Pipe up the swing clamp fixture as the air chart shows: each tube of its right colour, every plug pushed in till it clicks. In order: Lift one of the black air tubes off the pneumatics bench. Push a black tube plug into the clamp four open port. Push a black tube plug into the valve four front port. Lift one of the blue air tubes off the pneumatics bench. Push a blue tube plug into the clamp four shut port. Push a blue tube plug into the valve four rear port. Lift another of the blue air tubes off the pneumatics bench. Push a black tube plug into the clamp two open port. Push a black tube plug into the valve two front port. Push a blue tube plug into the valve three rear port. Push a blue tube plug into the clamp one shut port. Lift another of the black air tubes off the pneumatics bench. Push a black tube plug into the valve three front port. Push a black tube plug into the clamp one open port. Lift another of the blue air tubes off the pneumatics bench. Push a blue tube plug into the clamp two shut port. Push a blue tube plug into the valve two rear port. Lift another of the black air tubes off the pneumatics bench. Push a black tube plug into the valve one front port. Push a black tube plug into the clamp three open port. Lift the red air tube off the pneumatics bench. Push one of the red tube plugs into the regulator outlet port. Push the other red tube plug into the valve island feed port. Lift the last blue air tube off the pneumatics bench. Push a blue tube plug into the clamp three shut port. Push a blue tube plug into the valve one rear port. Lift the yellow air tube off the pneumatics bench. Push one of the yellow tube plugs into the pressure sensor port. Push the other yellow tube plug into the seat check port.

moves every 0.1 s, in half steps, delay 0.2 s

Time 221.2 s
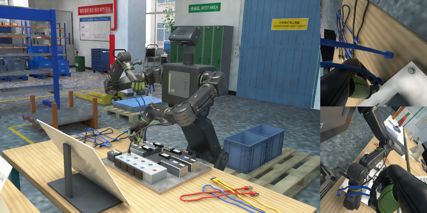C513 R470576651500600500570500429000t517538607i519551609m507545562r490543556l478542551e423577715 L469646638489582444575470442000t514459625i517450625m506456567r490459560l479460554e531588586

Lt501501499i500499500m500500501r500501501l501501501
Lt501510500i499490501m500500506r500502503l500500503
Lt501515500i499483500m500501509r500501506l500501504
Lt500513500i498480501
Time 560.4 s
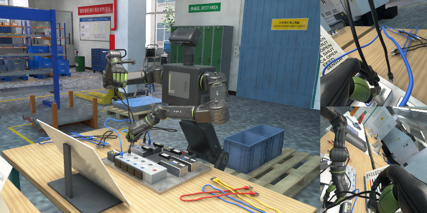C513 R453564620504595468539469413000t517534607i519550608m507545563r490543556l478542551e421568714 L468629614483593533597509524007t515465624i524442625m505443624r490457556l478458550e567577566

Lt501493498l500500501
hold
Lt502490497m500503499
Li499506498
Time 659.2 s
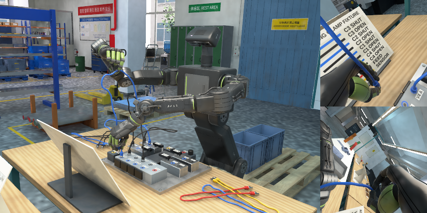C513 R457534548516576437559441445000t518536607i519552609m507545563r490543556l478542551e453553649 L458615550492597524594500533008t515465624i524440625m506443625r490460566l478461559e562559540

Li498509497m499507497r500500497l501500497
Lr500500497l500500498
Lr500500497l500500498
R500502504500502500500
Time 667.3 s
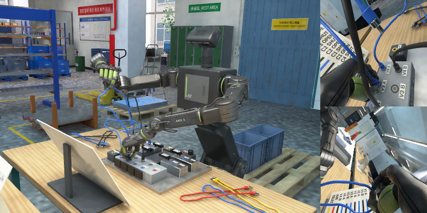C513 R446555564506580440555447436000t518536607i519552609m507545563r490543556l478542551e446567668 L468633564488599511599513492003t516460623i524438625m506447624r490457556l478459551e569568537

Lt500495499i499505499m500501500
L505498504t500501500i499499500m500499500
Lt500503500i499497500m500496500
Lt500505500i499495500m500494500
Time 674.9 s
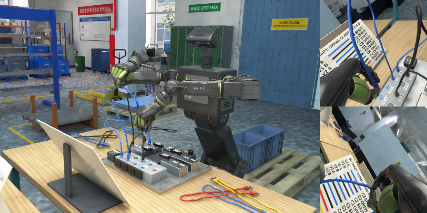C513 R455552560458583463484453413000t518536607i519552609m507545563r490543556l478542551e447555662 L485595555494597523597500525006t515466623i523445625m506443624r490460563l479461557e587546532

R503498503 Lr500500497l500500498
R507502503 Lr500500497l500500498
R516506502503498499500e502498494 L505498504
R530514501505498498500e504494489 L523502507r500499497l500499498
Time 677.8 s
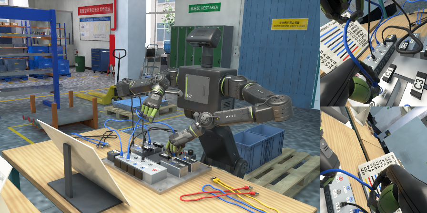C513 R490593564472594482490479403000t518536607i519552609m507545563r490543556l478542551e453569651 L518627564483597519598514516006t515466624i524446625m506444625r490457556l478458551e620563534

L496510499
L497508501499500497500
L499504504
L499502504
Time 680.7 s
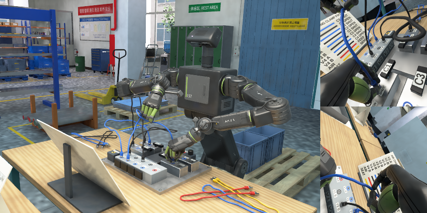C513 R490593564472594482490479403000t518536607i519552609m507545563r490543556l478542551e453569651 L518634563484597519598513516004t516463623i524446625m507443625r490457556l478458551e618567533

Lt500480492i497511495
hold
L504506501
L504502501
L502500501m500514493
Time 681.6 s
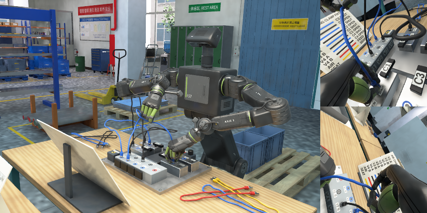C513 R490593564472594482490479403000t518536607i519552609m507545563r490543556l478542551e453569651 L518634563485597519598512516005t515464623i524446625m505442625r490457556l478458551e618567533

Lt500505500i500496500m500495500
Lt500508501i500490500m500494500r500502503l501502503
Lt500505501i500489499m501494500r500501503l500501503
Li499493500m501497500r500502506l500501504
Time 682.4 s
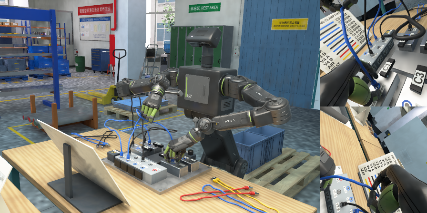C513 R490593564472594482490479403000t518536607i519552609m507545563r490543556l478542551e453569651 L518632563485597519598512516030t515475624i523430625m506430625r490459562l478460556e619565534

L505426459501502498500m500499500r500500502e523450502
L513424445501502496500r500500502
R500500500 L523428436501502496500
R501500486 L534434434501502496500
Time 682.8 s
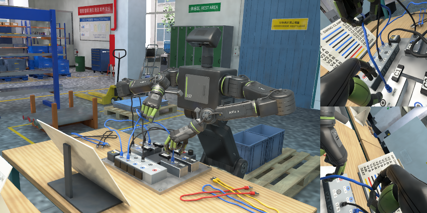C513 R490593564472594482490479403000t518536607i519552609m507545563r490543556l478542551e453569651 L520617554486597520598511515037t515479624i523427625m506428625r490459565l479461559e624556534

R506502468497498501500 L542440437502504494500
R508504452496496500500 L548444437502504494500
R511508440494496500500 L551446436502504494500
R514512437492496499500 L551448434
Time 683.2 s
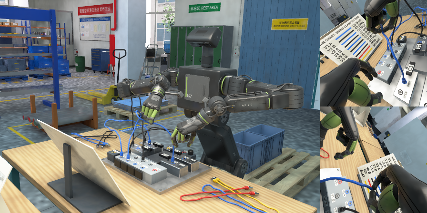C513 R491593557472594481492478403000t518536607i519552609m507545563r490543556l478542551e456570647 L529604540490597522599507513037t515479624i523427625m506427625r490459565l479461559e633553538

R518518438492496499500 L548450431500504496500
R521522441493496502500 L544454425500504494500
R524526445493496502500 L539456423502504494500
R528530449491496501500e535516466 L531462426502502494500
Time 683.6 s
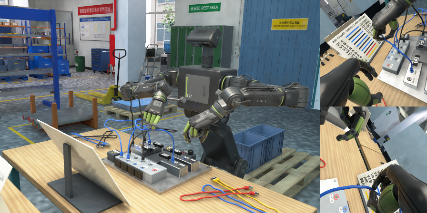C513 R494598543473593476495473404000t518536607i519552609m507545563r490543556l478542551e462573639 L540594524494597523599504510037t515479624i523427625m506427625r490459565l479461559e637552540

R529534453492496499500e536518469 L524470432500502494500e474484490
R529534458492498499500e538520470 L518476443
R529534464494498500500e536520473 L512480458499502497500
R526526471494496500500e526504478 L508488479
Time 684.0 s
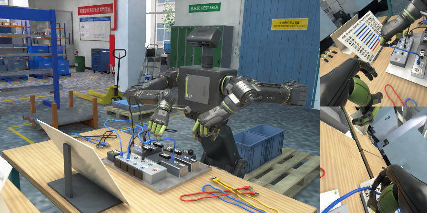C513 R500605531473592471497469405000t518536607i519553609m507545563r490543556l478542551e469576632 L546587508497597524600501508037t515479624i523427625m506427625r490459565l479461559e633550538

R519520479e517492483
R508508490496500500500t499501500i500501499m500500502r500499502l500499501e508488490 L501498503
R504500501t498489504i497517504m499499507r500498507l501499503e504496495
Rt497477506i496528505m499498508r500498506l501498507
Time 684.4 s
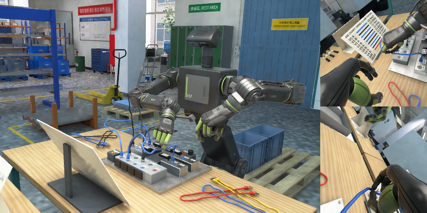C513 R504610526473591467499466406000t517535608i519555609m507544564r490542557l478541552e473576629 L547586505498597524600500507037t515479624i523427625m506427625r490459565l479461559e631549538

Rt498478505i497527504m500500506l500499504
Rt499485502i499515501m500500505r500500502
Rr500500502l500500502
Rt500498500r500500502
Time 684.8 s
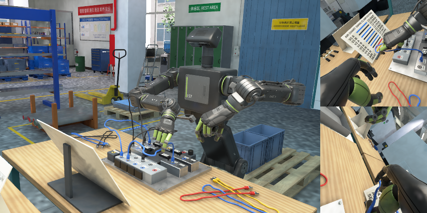C513 R504610526474591467499466406035t514513613i515583614m506543572r490540562l478540556e473576629 L547586505498597524600500507037t515479624i523427625m506427625r490459565l479461559e631549538

R501494503t500498503i500503506r500500502
R501476503t500494510i500503510r500500502e498474493
R499452504t501494510l500499501e492448493
R495430507i500503504e488442498
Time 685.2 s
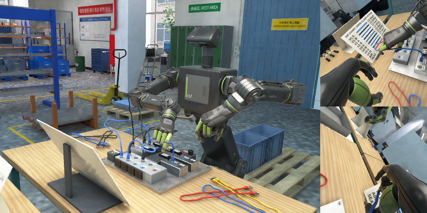C513 R505608526474591467499466406042t515508618i515587620m506543574r490540565l478540558e473574628 L547586505498597524600500507037t515479624i523427625m506427625r490459565l479461559e631549538

R494416510501498498500t501500502l501499501
R487408516501496496500t500500501i500502501
R482406523501494496500t500499500
R478406530500494496500 L499496504
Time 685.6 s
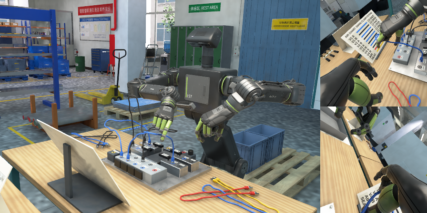C513 R503589528476591467500466406048t515504625i515590625m506543574r490540566l479539560e469562629 L547586505498597524600500507037t515479624i523427625m506427625r490459565l479461559e631549538

R475408536500494496500e472452528 Le496498499
R473410541500492496500e470454533
R474414544500492496500e475456531
R476422544501494496500
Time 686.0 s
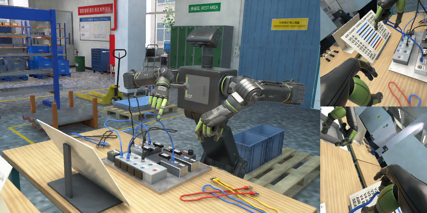C513 R498572534480592465504465406048t515503624i515590625m506543574r490540566l479539560e463552636 L546586505498597524600500507037t515479624i523427625m506427625r490459565l479461559e631549538

R477428543501496496500
R480438535500496496500
R485454527501496496500e490494515
R492474516e496504505
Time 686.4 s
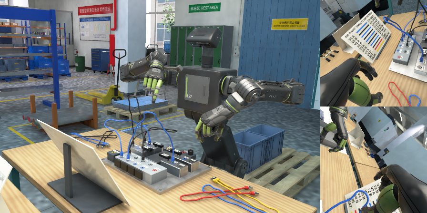C513 R494556543484592465506465406048t515503624i515590625m506543574r490540566l479539560e458545643 L547586505498597524600500507037t515479624i523427625m506427625r490459565l479461559e631549538

R497490507
hold
hold
hold
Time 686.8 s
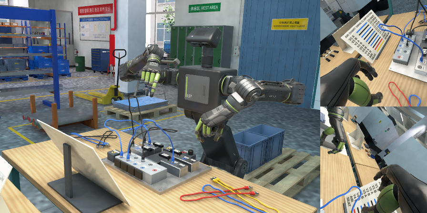C513 R492553545485593466507466406048t515503624i515590625m506543574r490540566l479539560e457546643 L546586505498597524600500507037t515479624i523427625m506427625r490459565l479461559e631549538

hold
L500496504
hold
hold
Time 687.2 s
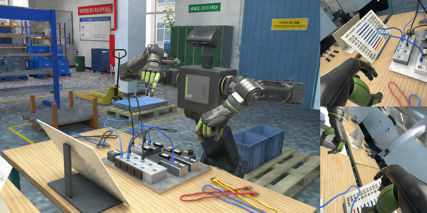C513 R492553545485593466507466406048t515503624i515590625m506543574r490540566l479539560e457545643 L547586505498597524600500507037t515479624i523427625m506427625r490459565l479461559e631549538

hold
hold
hold
hold
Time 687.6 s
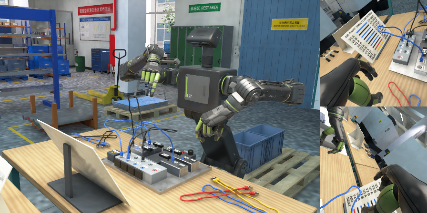C513 R492553545485593466507466406048t515503624i515590625m506543574r490540566l479539560e457545643 L547586505498597524600500507037t515479624i523427625m506427625r490459565l479461559e632549538

hold
hold
B500495500
B501483500
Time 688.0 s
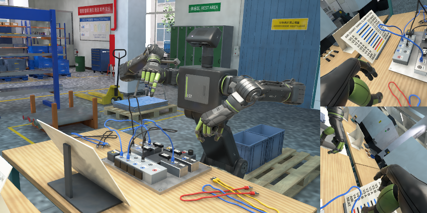C513 R492553545485593466507466406048t515503624i515590625m506543574r490540566l479539560e457545643 L547586505498597524600500507037t515479624i523427625m506427625r490459565l479461559e632549538

B501468500
R489496513498500499500 B502455500
B502448500
B502449500
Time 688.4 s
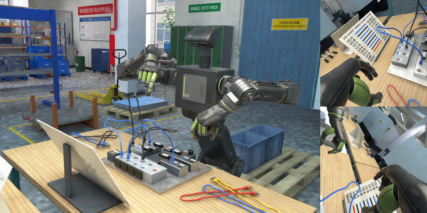C513 R484553552485593466507466406048t515503624i515590625m506543574r490540566l479539560e448546653 L538586513498597524600501508037t515479624i523427625m506427625r490459565l479461559e622549546

B501456500
B501469500
B501486500
hold
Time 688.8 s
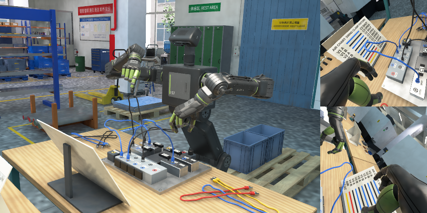C513 R468553568486593465507466406048t515503624i515590625m506543574r490540566l479539560e435545665 L522585528498597523600500507037t515479624i523427625m506427625r490459565l479461559e609549560

hold
hold
hold
hold
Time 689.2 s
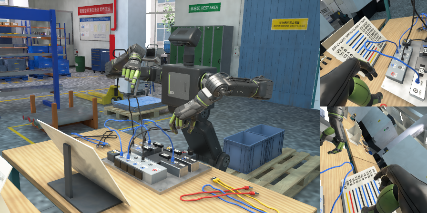C513 R471553565485593466507466406048t515503624i515590625m506543574r490540566l479539560e435545665 L525586526498597524600501508037t515479624i523427625m506427625r490459565l479461559e609549560

hold
hold
hold
hold
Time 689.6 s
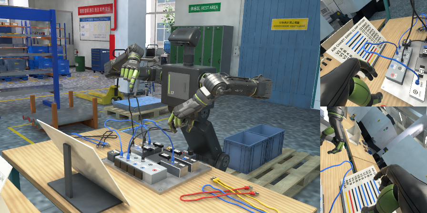C513 R469553567485593465507466406048t515503624i515590625m506543574r490540566l479539560e434546665 L523585527498597524600500507037t515479624i523427625m506427625r490459565l479461559e608549560

R486496525t500501499i500498498
R469496552t501507494i501489485 L498496506
R455496573t501511485i501489483
R449496583503500499500t500510484i501491487
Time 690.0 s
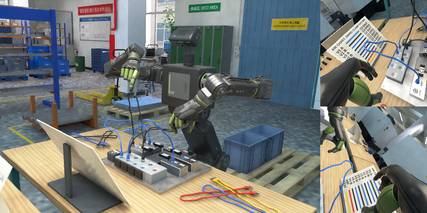C513 R466553571485593465507466406043t516506623i515584621m506543574r490540566l479539560e431546670 L524586527498597524600500508037t515479624i523427625m506427625r490459565l479461559e608549560

R446496589505498498500t500509489i501491496
R446496589508498497500t500510495i501490499
R446500590508498497500t501509499i501495500e473508586
R447506591508498497500t500503500i500496500e478510590
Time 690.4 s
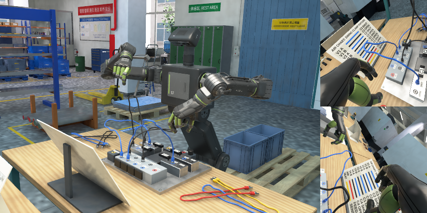C513 R455553589486594467507468405022t516520607i517570608m506543574r490540566l479539560e423549686 L523586527498597524600500507037t515479624i523427625m506427625r490459565l479461559e608549560

R447512593508498497500i500498500e484516590
R447518593510496497500e490518593
R450526590510496497500t501503500
R453532589508498497500t500501499i500498499
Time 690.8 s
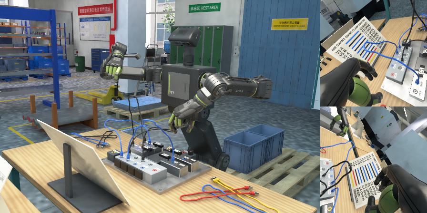C513 R443556609489595472509473404017t516523607i517567608m506543574r490540566l479539560e420552707 L523586527498597524600500507037t515479624i523427625m506427625r490459565l479461559e608549560

R458542587508498497500t501504498i501496498m500500498r500500498l500501498
R459546585510498497500t500501499i500499499m500501500r500499500l500501500
R461552584510498497500t501501500i500502500m500500501r500500501
R464556581508496497500t500500501i499502501r500500501l500500501
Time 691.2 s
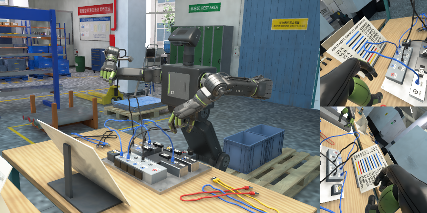C513 R434565628491597478510479403012t517527606i518564607m506543573r490540565l479539559e421558728 L523586527498597524600500507037t515479624i523427625m506427625r490459565l479461559e608549560

R465560579508496497500i500501501
R465560579508498497500
R464558581508498497500
R465560579510498497500
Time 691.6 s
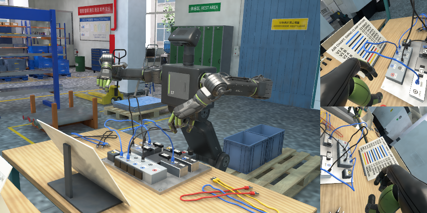C513 R426578645494598483512484402013t517527607i517567608m506543574r490540566l479540560e429560747 L523586527498597524600500507037t515479624i523427625m506427625r490459565l479461559e608549560

R466562577510498497500
R467566573508496497500
R469572569508496497500
R471576564507498498500
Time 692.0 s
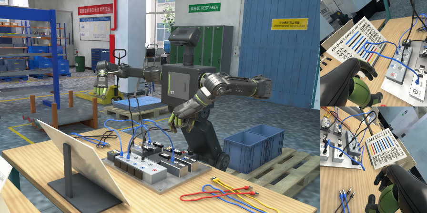C513 R418592662496599489514490401013t517527607i518567608m506543574r490540566l479540560e438557761 L523586527498597524600500507037t515479624i523427625m506427625r490459565l479461559e608549560

R474582556507498498500
R477588549508496497500
R480592540510496497500
R486592531509496499500
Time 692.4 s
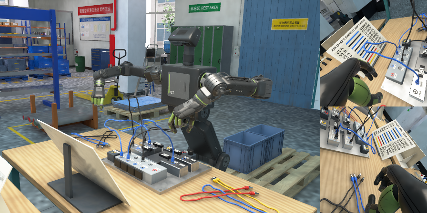C513 R412610675499600495516495401013t517527607i518567608m506543574r490540566l479540560e442554765 L523586527498597524600500507037t515479624i523427625m506427625r490459565l479461559e608549560

R491584522
R493574517504498500500
R495558513
R497544507
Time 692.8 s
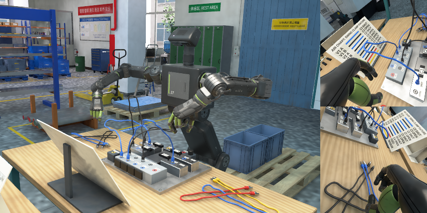C513 R409630680500600500518500402013t517527607i518567608m506543574r490540566l479540560e440558763 L523586527498597524600500507037t515479624i523427625m506427625r490459565l479461559e608549560

R499524504
hold
hold
hold
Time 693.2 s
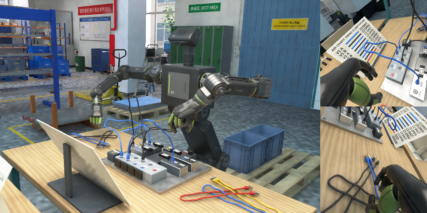C513 R409636681500600500518500402013t517527607i518567608m506543574r490540566l479540560e439560762 L523586527498597524600500507037t515479624i523427625m506427625r490459565l479461559e608549560

hold
hold
R502496501
R504496500
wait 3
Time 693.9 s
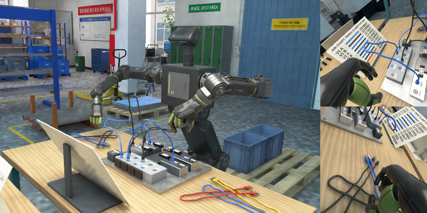C513 R409636681500600500518500402013t517527607i518567608m506543574r490540566l479540560e439559762 L523586527498597524600500507037t515479624i523427625m506427625r490459565l479461559e608549560

R496520499t500501500i500499500
R493540497
R491548495
R491544496
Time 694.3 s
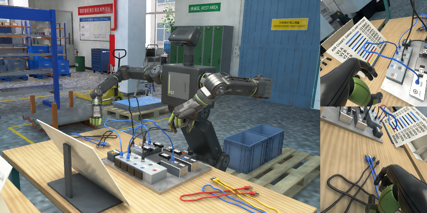C513 R408640680500600500518500402013t517527607i518566608m506543574r490540566l479540560e438562761 L523586527498597524600500507037t515479624i523427625m506427625r490459565l479461559e608549560

R494540498
R500534500
R502526501
R502518501
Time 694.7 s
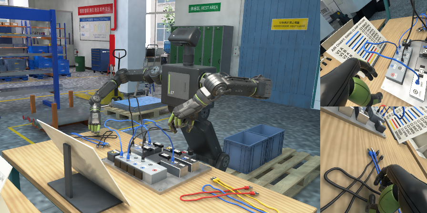C513 R407649679500600500518500402012t517528607i518566608m506543574r490540566l479540560e436566758 L523586527498597524600500507037t515479624i523427625m506427625r490459565l479461559e608549560

R502514501e496502494
R501510503e494496493
Re497498497
hold
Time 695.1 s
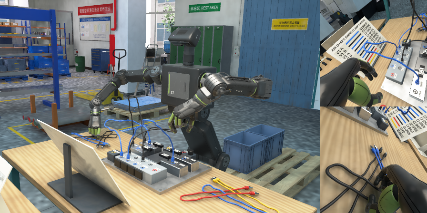C513 R407653679500600500518500402012t517528606i518566608m506543574r490540566l479540560e435567756 L523586527498597524600500507037t515479624i523427625m506427625r490459565l479461559e608549560

hold
hold
hold
hold
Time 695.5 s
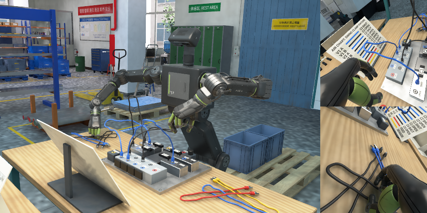C513 R407653679500600500518500402012t517528606i518566608m506543574r490540566l479540560e435567756 L523586527498597524600500507037t515479624i523427625m506427625r490459565l479461559e608549560

R502500501
R502502501
hold
Rt501501500
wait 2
R502500501
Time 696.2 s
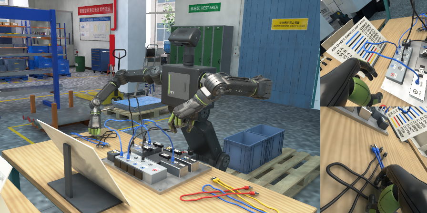C513 R407653680500600500518500402011t517528606i518566608m506543574r490540566l479540560e435567756 L523586527498597524600500507037t515479624i523427625m506427625r490459565l479461559e608549560

R502498501t500500501
R503494499
R504492495
R504494491
R504498491
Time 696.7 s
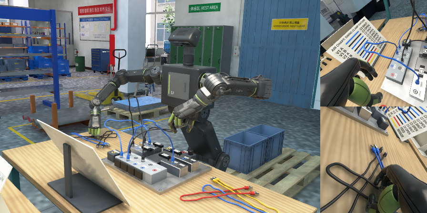C513 R407653679500600500518500402011t517528607i518566608m506543574r490540566l479540560e435567756 L523586527498597524600500507037t515479624i523427625m506427625r490459565l479461559e608549560

R502502494
hold
Rt501500500
Rt500505499i500495500
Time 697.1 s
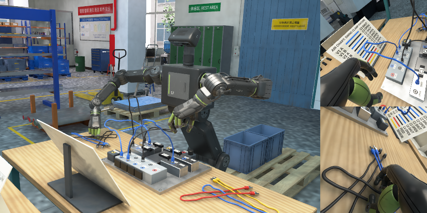C513 R407653678500600500518500402011t517528607i518566608m506543574r490540566l479540560e435568755 L523586527498597524600500507037t515479624i523427625m506427625r490459565l479461559e608549560

hold
Rt500504500i501495500
Rt500502500i501495500
Ri501495500
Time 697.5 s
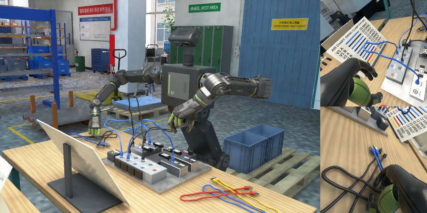C513 R407653678500600500518500402005t517532606i518561608m506543574r490540566l479540560e435568755 L523586527498597524600500507037t515479624i523427625m506427625r490459565l479461559e608549560

Rt500502500i500495500
Rt500503500i500495500
Rt500504500i500495500
Ri501495500
